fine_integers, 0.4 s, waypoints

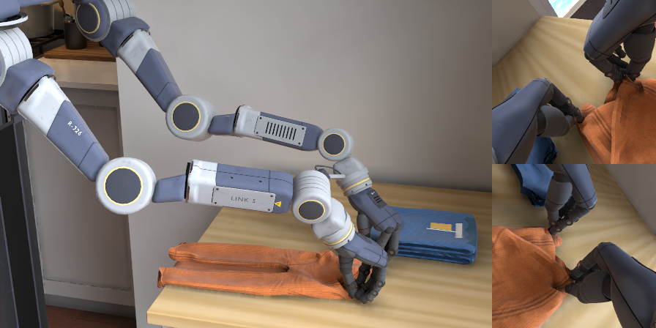R 672 -58 16, -5 1 -100, 82 57 -4, 0, tips 14 39 125, 21 52 126, 5 45 123, -13 47 122, -28 49 109. L 688 50 21, -5 -9 -99, -93 36 2, 0, tips 12 -51 121, 21 -47 125, 4 -53 126, -13 -47 122, -27 -49 109. Base. Camera 789 -1219 707, -25 90 -36, 96 26 -1
67173,-5846,1590,-14343,-27432,256,0,1429,3944,12521,2062,5165,12601,467,4454,12273,-1252,4698,12168,-2756,4900,10928,68759,4985,2056,17178,-25129,678,0,1179,-5126,12135,2121,-4727,12464,361,-5338,12627,-1252,-4698,12195,-2735,-4921,10932,0,0,0

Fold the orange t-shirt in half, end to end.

66955,-6943,3090,-15338,-27019,-438,0,1885,7234,10967,1918,3119,11690,499,4148,12109,-1252,4691,12169,-2792,4952,10923,68513,5125,3456,17177,-25151,815,13,1837,-7247,10936,1941,-3254,11764,490,-4258,12090,-1250,-4780,12192,-2743,-4948,10930,3,-27,-3
